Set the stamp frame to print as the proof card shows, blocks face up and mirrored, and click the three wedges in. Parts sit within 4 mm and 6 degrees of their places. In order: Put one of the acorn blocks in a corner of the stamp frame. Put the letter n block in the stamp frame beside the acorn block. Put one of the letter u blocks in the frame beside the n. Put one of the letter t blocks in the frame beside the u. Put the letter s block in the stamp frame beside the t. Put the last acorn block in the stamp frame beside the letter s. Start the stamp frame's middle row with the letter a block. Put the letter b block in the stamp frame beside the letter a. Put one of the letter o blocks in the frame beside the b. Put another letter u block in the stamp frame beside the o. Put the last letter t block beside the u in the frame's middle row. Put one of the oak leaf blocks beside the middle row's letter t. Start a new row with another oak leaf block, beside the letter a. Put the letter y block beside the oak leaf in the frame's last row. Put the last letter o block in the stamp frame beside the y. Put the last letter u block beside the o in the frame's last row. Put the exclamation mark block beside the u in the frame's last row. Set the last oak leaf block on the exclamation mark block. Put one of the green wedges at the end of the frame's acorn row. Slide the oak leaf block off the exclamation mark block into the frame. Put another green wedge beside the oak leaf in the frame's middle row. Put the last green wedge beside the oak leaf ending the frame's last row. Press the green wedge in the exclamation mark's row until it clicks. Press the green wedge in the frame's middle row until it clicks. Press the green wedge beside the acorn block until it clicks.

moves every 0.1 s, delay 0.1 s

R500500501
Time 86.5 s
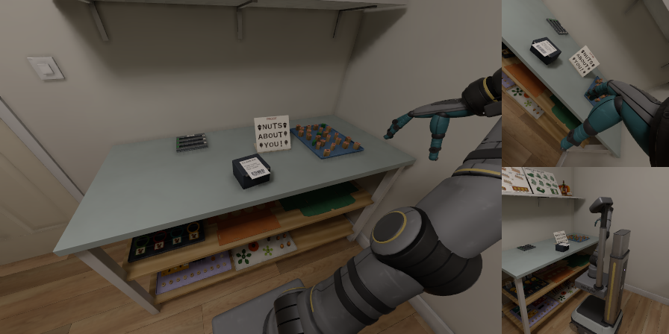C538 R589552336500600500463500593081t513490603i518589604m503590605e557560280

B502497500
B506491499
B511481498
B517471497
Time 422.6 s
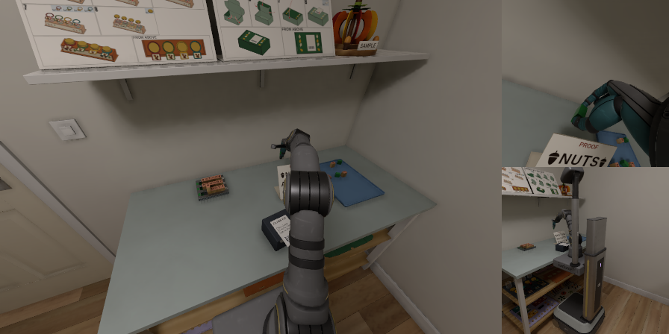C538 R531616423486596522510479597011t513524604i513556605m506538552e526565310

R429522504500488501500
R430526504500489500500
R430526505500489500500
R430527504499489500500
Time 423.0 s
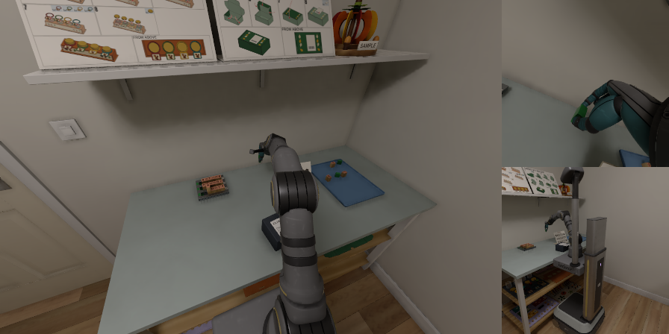C538 R506623424482596519497480598011t513524604i513556605m506538552e520568313

R430527504499489500500
R431527504500489500500
R430527504500489500500t502508498
R431527504500489501500
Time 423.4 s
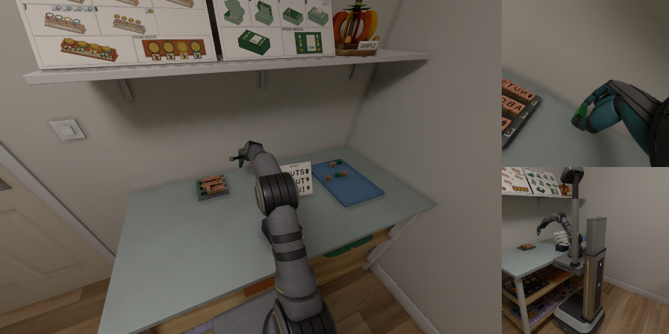C538 R481633425480597516484481597011t513524604i513556605m506538552e512574318

R432527504500489501500
R438527504500490501500
R446525504500491500500
R459521502500493500500
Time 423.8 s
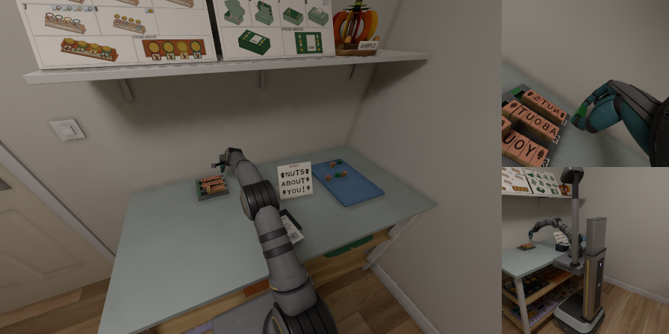C538 R458642426478597513471481594011t514524604i513556605m506538552e503587324

R472516501
R486509501
R495504501500499501500
hold
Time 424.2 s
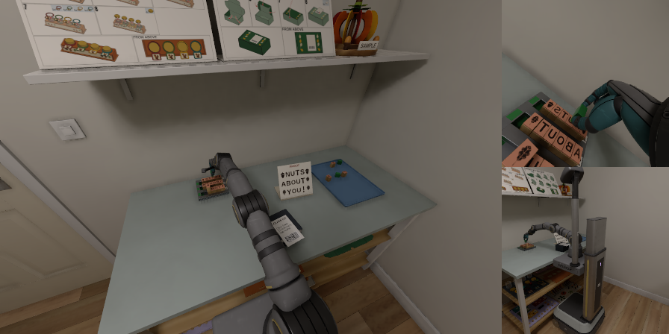C538 R446649426477597511466481592011t514524604i513556605m506538552e499599327

R501499500
hold
hold
B500501500
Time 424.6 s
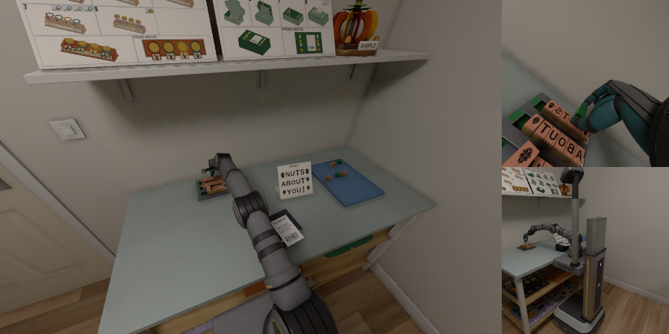C538 R445649427477597511465481592011t514524604i513556605m506538552e499599327

B501510500
B503524500
B505538500
R497500499500500499500 B506542500
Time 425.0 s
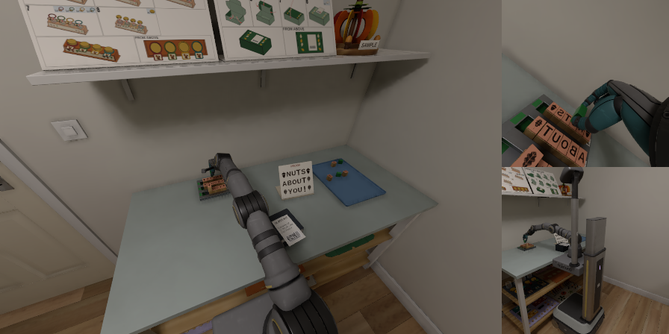C538 R445649426476597511465481592011t514524604i513556605m506538552e498599327

B505535500
B503519500
hold
hold
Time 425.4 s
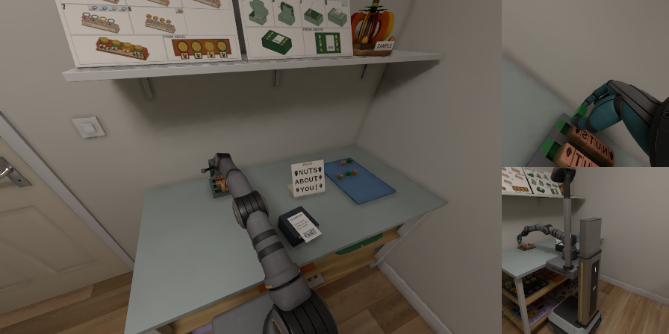C538 R446649427478597511465481592011t514524604i513556605m506538552e499599327

hold
hold
hold
hold
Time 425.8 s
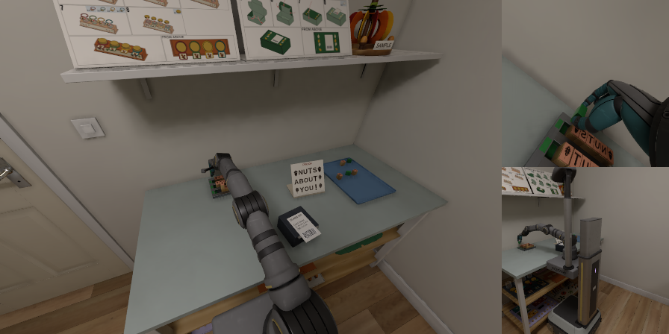C538 R445649426477597511465481592011t514524604i513556605m506538552e499599327

R502504500500499499500
R503508500500497499500
Rt500508498
R502504500
hold
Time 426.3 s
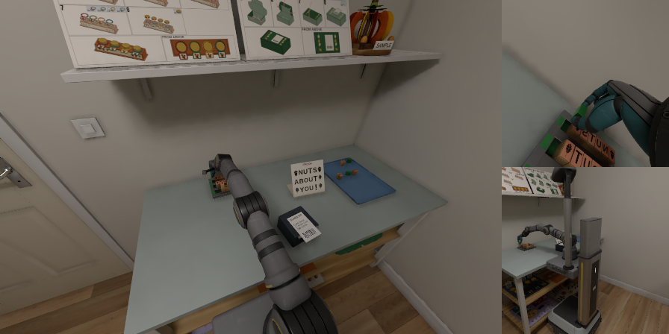C538 R446651426478597510463482591011t514524604i513556605m506538552e499600327

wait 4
R501499500
R502499500
hold
hold
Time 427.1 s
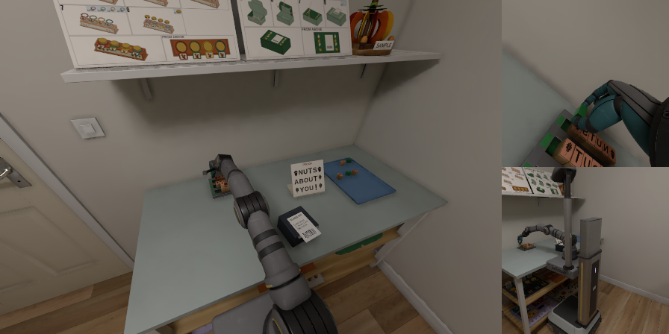C538 R446651426478597510462482591011t514524604i513556605m506538552e499600328

hold
R500508500501501500500
R500516500
R500520500501501500500
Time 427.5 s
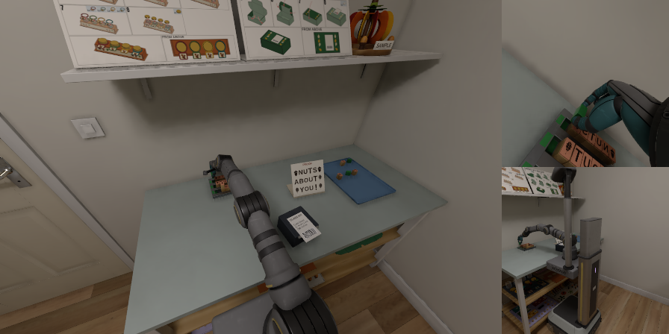C538 R446653427478597511463481591011t514524604i513556605m506538552e500600328

R500517500
R501510500
R501507500
R501507500
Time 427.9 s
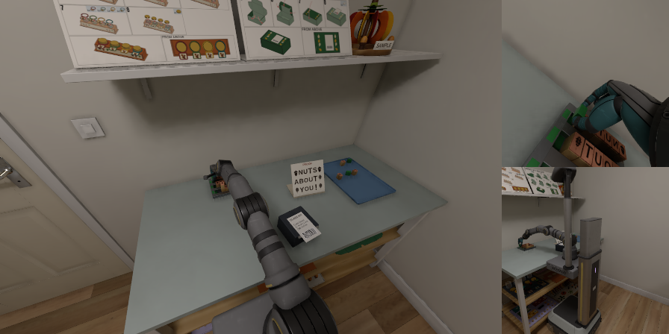C538 R446658426478597512463481591011t514524604i513556605m506538552e499602328

R500508500
hold
hold
hold
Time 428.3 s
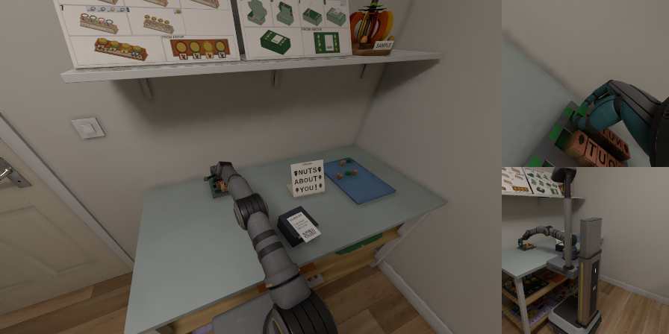C538 R446660427478597512463480591011t514524604i513557605m506538552e499603328

hold
hold
R501501500
R501503500t500506499i501494499
Rt500502500i500498500
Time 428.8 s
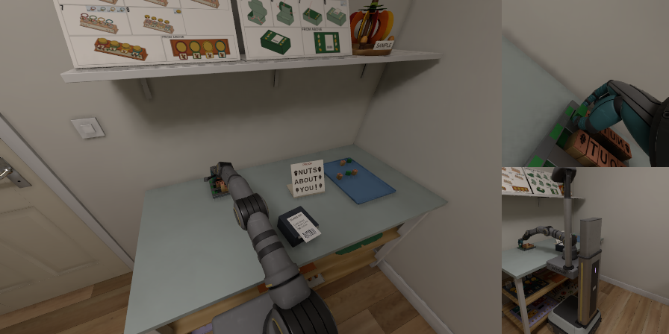C538 R446661427478597512463481591011t514524604i513557605m506538552e499603328

Rt500499500i500501500
Rt500499500i500501500
Rt500498500i500502500
Rt500497500i500502500
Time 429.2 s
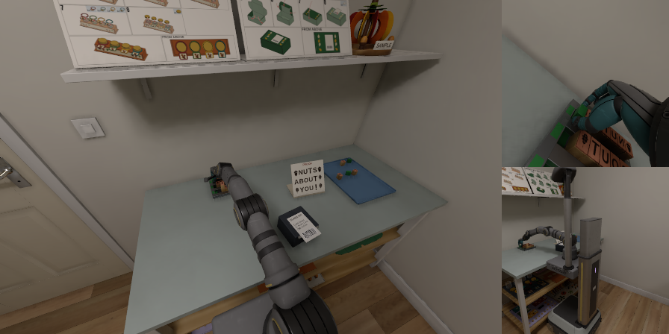C538 R446662427478597512463481591013t514523604i513558605m506538552e499604328

hold
Rt499497500
Ri500499500
hold
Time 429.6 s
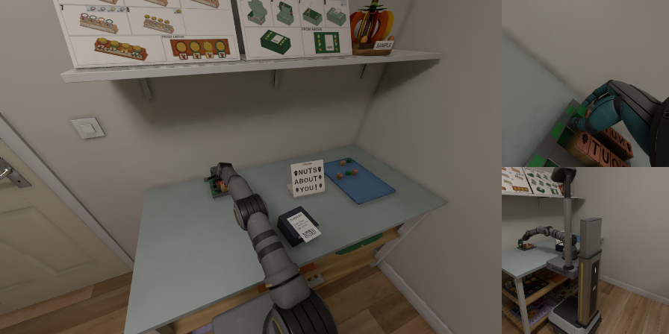C538 R446662427478597512463481591016t514521604i513560605m506538552e499604328

R501498500
R501488500
R502475498500501500500t498500500i500499500
R508463490498503497500t499500500m500500501
R516459480496506493500t500499500i500501500m500499504
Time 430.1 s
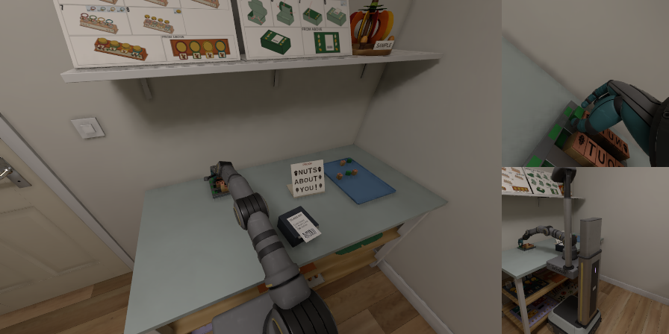C538 R447658426478597512464481591016t514520604i513559605m506538552e499602328

R528466467493510488500t500499500m500499505
R536478458491512486500t500498500m500500505
R536493460490512487500i500501500m500500505
R529503469492509489500m499500505
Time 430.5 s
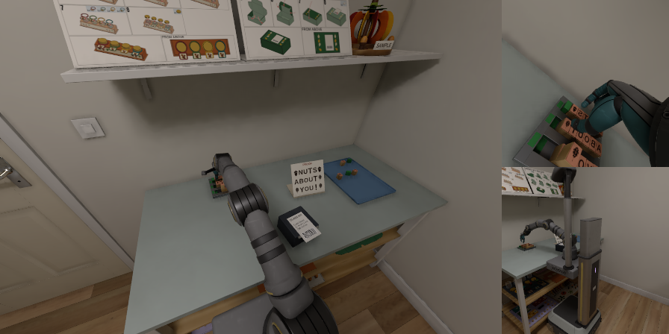C538 R454647417490599507471490595017t513519604i513560605m506537557e497584319

R517506482495506493500
hold
R503501498499501499500m500500501
R501500500
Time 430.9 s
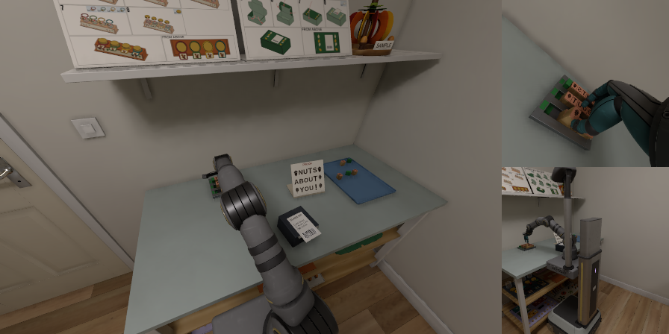C538 R462648409499600501479499598018t513518604i513560605m505537561e495578312

hold
R500501500
R500507502500499500500
R499514503
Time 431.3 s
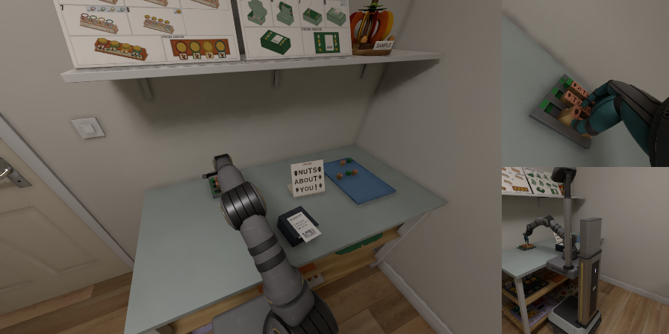C538 R462648409500600500479500598018t513518604i513561605m505537562e495578313

R499517503
R500515502
hold
hold
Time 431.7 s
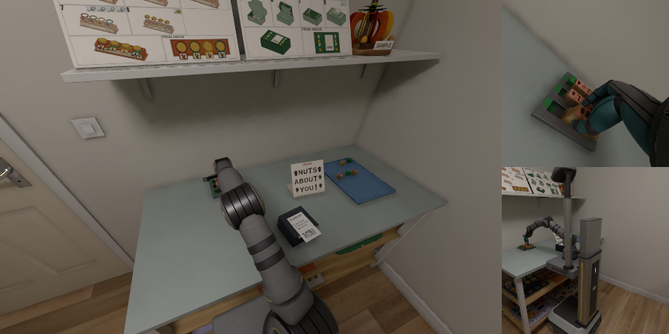C538 R462653409500600500478500598018t513518604i513561605m505537562e494580314

hold
R500500500t500502500i500498500
Rt500504500i500496500
hold
Rt500503500i500496500
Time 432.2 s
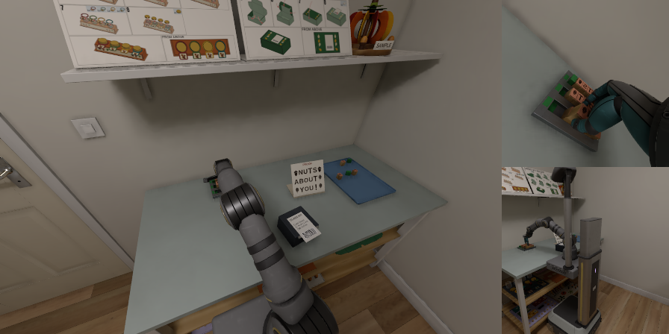C538 R462654409500600500478500598015t513520604i513558605m505537562e494581315

Rt500503500i500496500
Ri500496500
Rt500501500i500498500
Rt500505499i500495498m500500499
R501499500t500508498i501492497m500500497
R501493500
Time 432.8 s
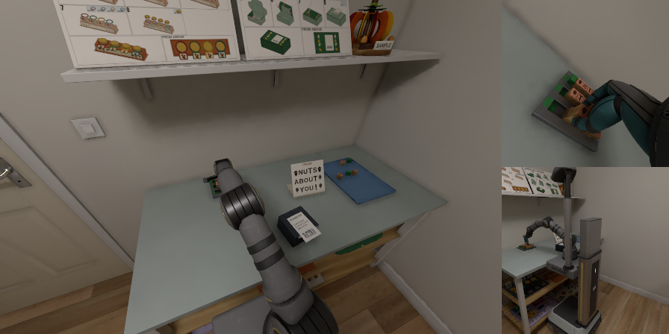C538 R462654409500600500478500598012t513522604i513556605m505537562e494581315

R501487500t500510498i501492498m500500497
R501487500m500500497
R499492500500499500500t501509498
R494498499499495500500i501491498m500500497
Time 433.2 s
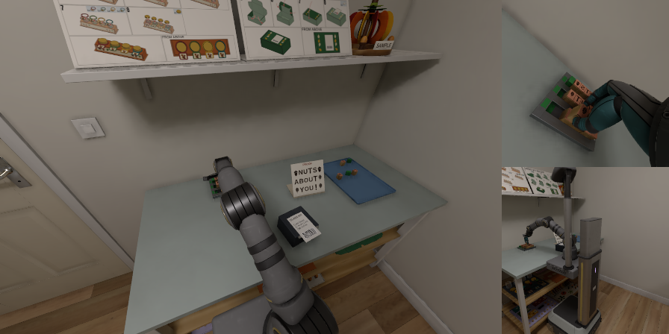C538 R462651409500600500478500598011t513523604i513555605m505537558e495579314

R488500499499491500500
R486501498500490500500
R487501498500491500500m500500498
R492501498500494500500
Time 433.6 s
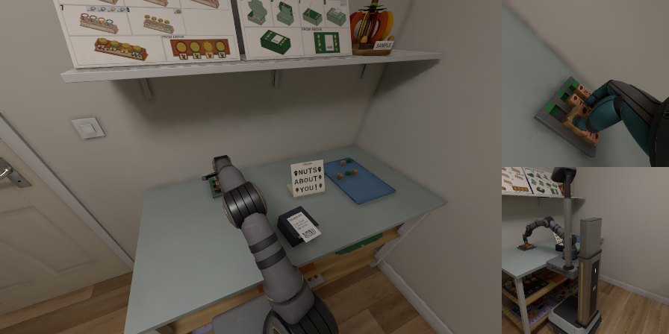C538 R460651409500600500472500596010t513523604i513555605m505537555e496580315

hold
Rm500501498
hold
hold
R500508501
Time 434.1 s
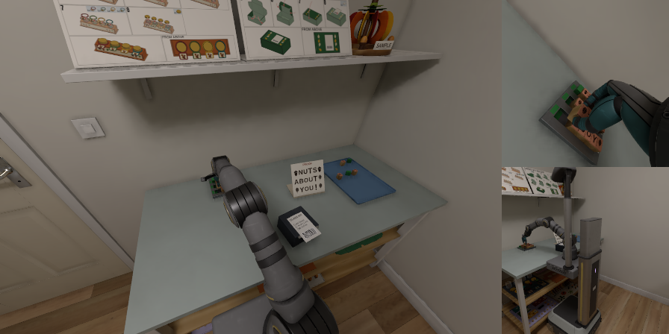C538 R457651408500600500465500594011t513523604i513555605m505538553e496580316

R500517501
R500522501
R501521500
R501517500
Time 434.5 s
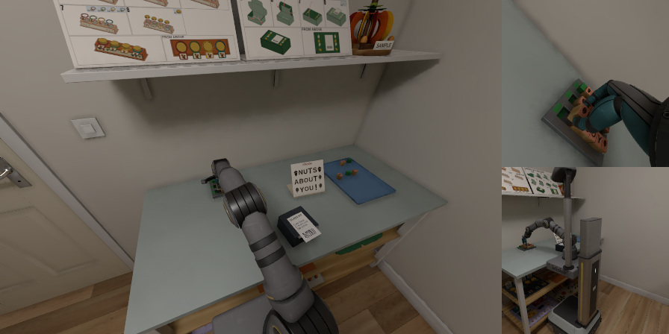C538 R457656409500600500465501594011t513523604i513555605m505538552e496582317

R502514500
R502510501
R503507501
hold
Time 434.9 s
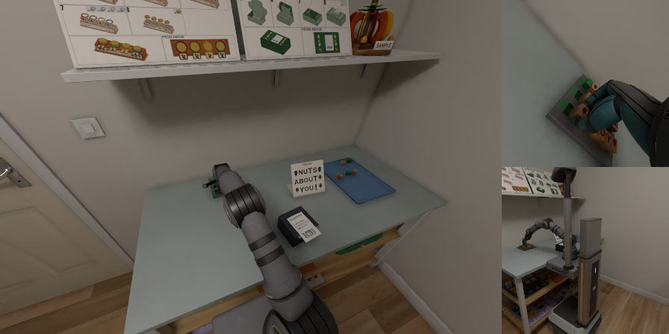C538 R457661409500600500465500594011t513523604i513555605m505538552e495584318

R502502500
hold
hold
R500500500t500506498i501493498
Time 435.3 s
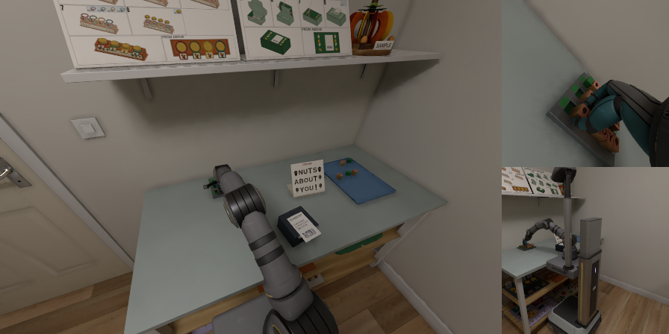C538 R457662409500600500465500594011t513523604i513555605m505538552e495585318

Rt500502500i500498500
Rt500499500i500501500
Rt500499500
Rt500498500i500502500
Rt500498500i500502500
Rt500498500i500503500
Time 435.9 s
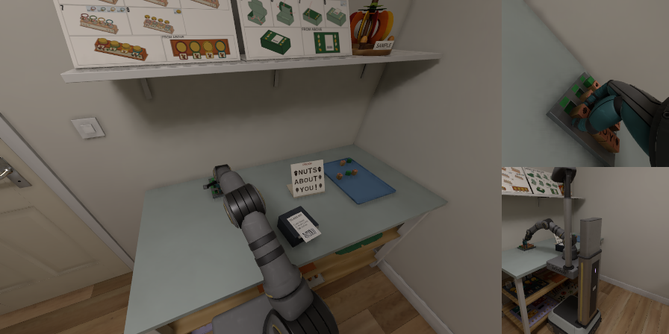C538 R457662409500600500465500594014t513521604i513557605m505538552e495585318

hold
hold
hold
R501498501
R501488501
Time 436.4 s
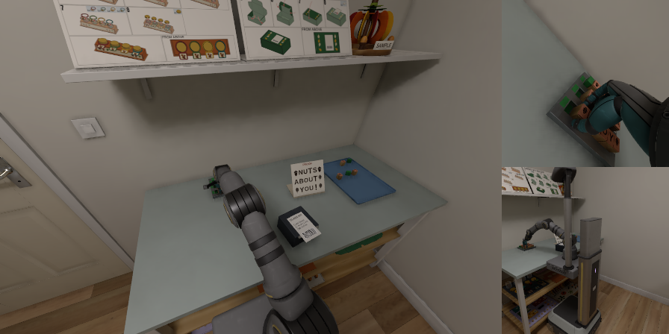C538 R457662409500600500465500594016t512520604i513559605m505538552e495585318

R502473501t500499500i500502500
R507443502500496499500
R515420504501491498500m500499504
R528423507502483496500m500499505
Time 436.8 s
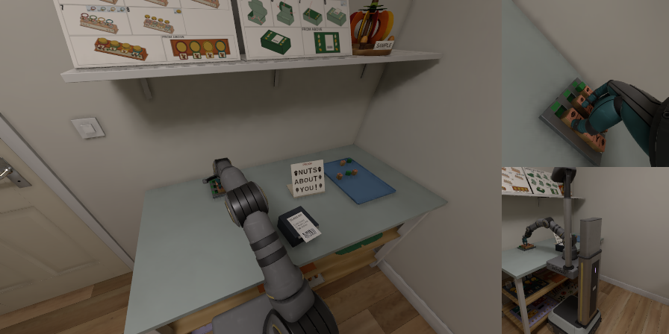C538 R458650409501600500463500593018t512519604i513561605m505538552e497581317

R538443508503477494500
R546468511505472493500t500499500m500500505
R549482512506470493500m500500505
R551491512507468493500
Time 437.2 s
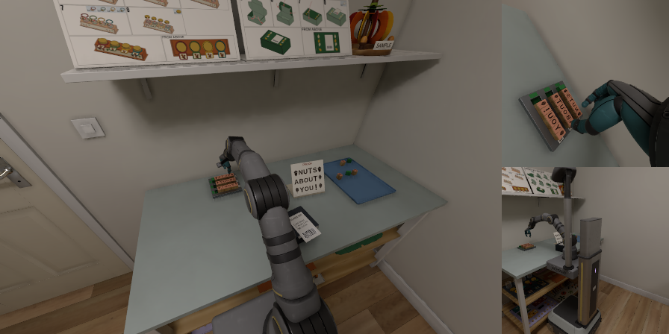C538 R471631413507600506439500579018t512519604i513561605m505537559e508574316

R551495512507468493500
R552497512508468494500m500500502
R551498512508469495500m500500501
R548493510508471496500
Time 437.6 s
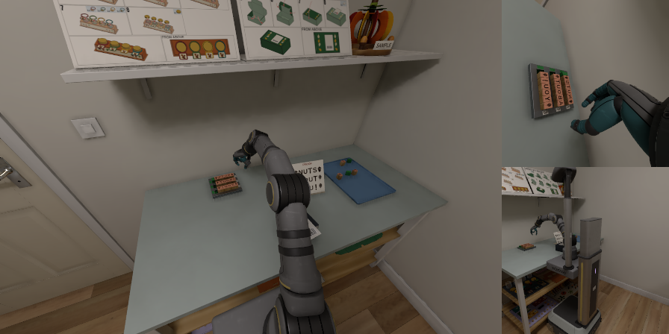C538 R487630417511598516417500555018t512518604i513561605m505537562e520576321

R542488509507474497500
R532486507506480498500
R523488505504486499500
R512493503
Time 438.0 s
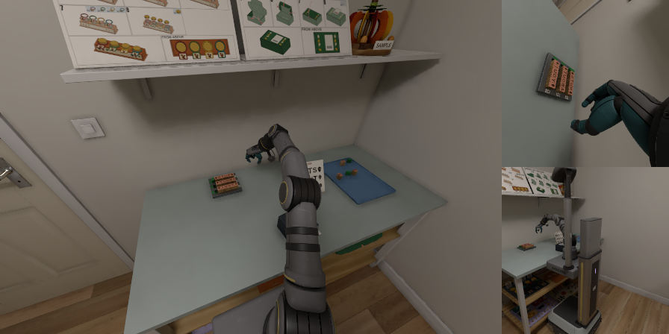C538 R502626421507596529403500524018t512518604i513561605m505537562e529582325

R506496501501497500500
hold
hold
hold
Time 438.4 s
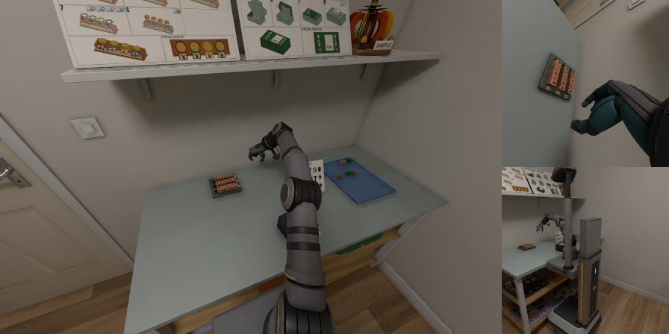C538 R505624421506595530402499520018t512518604i513561605m505537562e531585327

hold
hold
R499500500
hold
R499500501
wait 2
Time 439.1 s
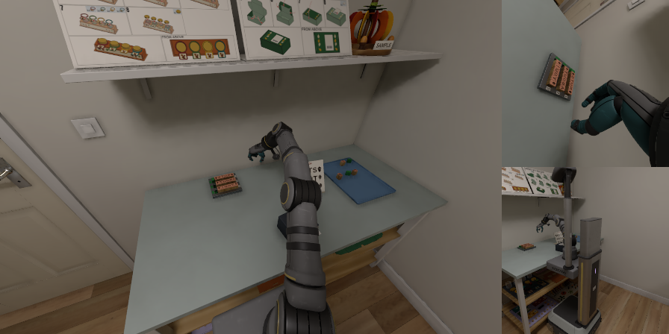C538 R504625421506595530402499520018t512518604i513561605m505537562e531585327

hold
hold
B500498500
B500494500
B500487500
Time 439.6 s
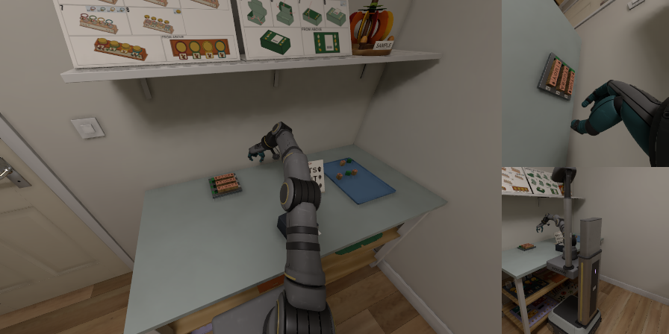C538 R504624422506595530402500520018t512518604i513561605m505537562e531585327

B499479500
B499471500
B499464500
B499457500
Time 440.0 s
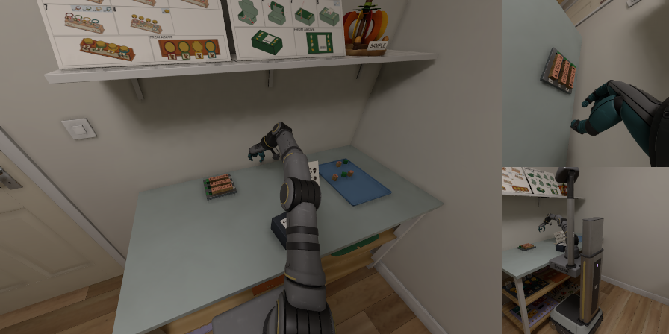C538 R504624422506595530402500520018t512518604i513561605m505537562e529585327

B499451500
B499445500
B499440500
B498436500
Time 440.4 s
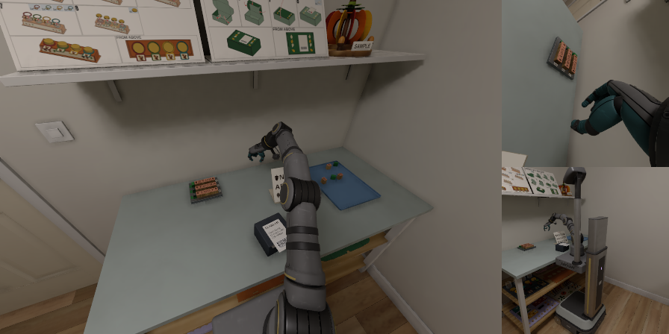C538 R504624422506595530402500520018t512518604i513561605m505537562e528585326

B498432499
B498428499
B498425500
B498423500
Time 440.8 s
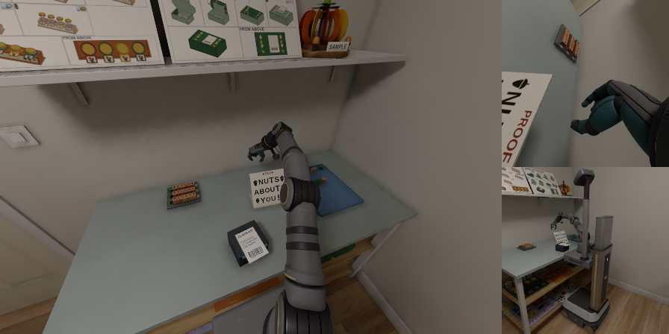C538 R504624422506595530402499520018t512518604i513561605m505537562e531585327

B498423500
B498422500
B498422500
B498423500
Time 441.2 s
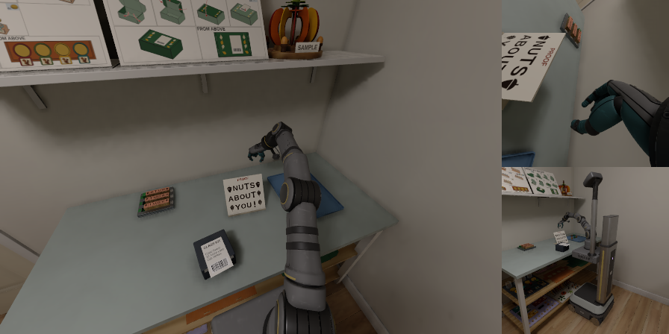C538 R504625422506595530402499520018t512518604i513561605m505537562e527585326

B499425500
B499428500
B498431499
B498435499
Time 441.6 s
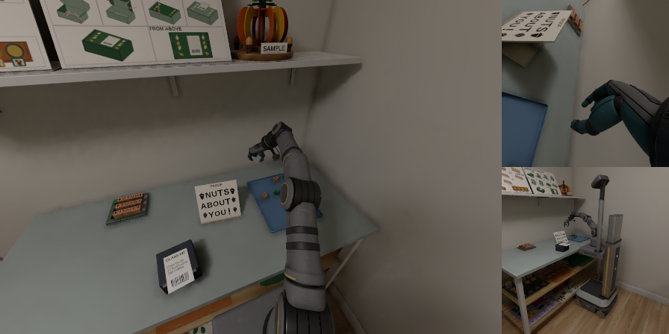C538 R504625421505595530402499520018t512518604i513561605m505537562e527585326

B498439500
B499445500
B499451500
B499457500
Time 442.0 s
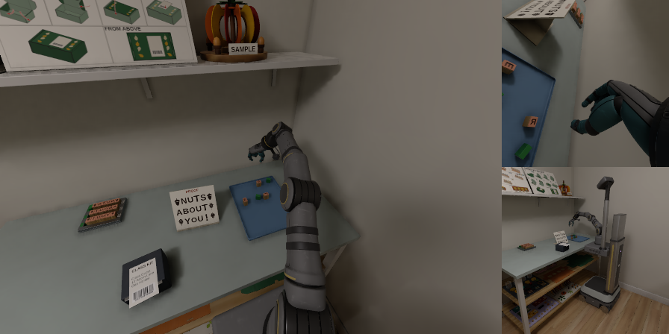C538 R504625421505595530402499520018t512518604i513561605m505537562e528585326

B499463500
B499470500
B500477500
B500484500
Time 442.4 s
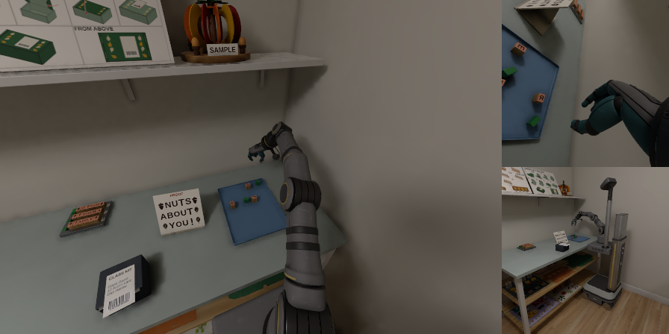C538 R504625421505595530402499520018t512518604i513561605m505537562e529585327

hold
hold
hold
hold
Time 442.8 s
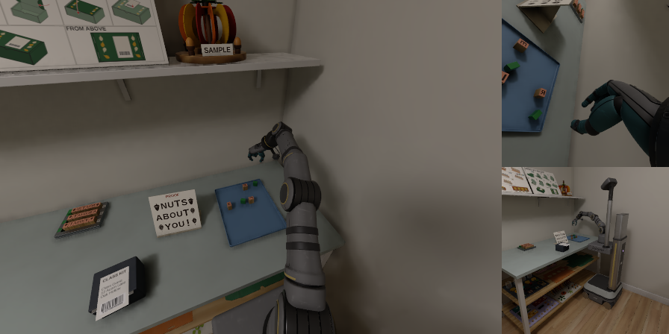C538 R504625422505595530402499520018t512518604i513561605m505537562e531585327

hold
R500507500
R500515500
R501529500
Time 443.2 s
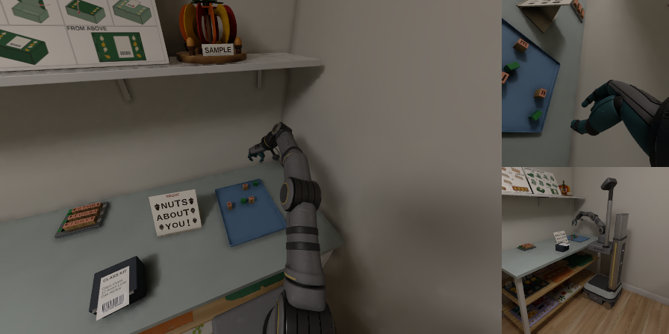C538 R504625422506595530402499520018t512518604i513561605m505537562e531585327

R501539500
R501548500
R501550500
R501548500
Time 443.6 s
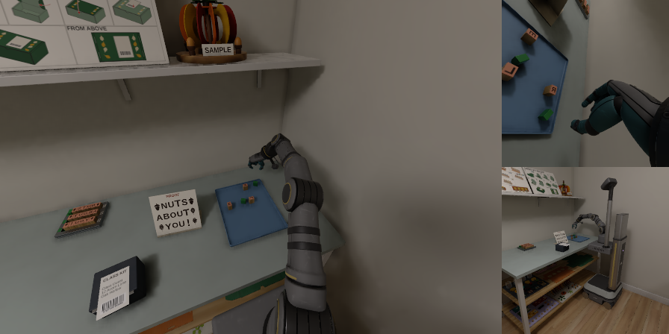C538 R504637422505595530402499520018t512518604i513561605m505537562e532586327

R500543500
R500533500
R500523500
R501512500
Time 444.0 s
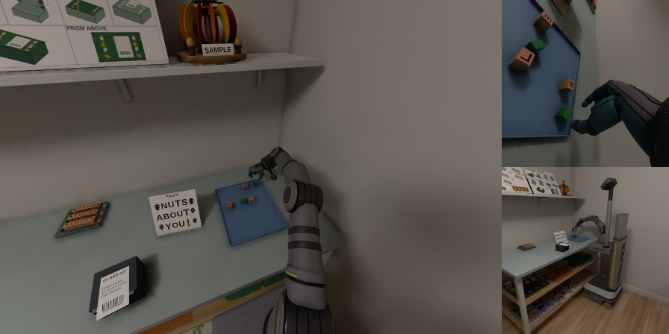C538 R505654422506595530402499520018t512518604i513561605m505537562e534590329

R501505500500499499500
hold
hold
hold
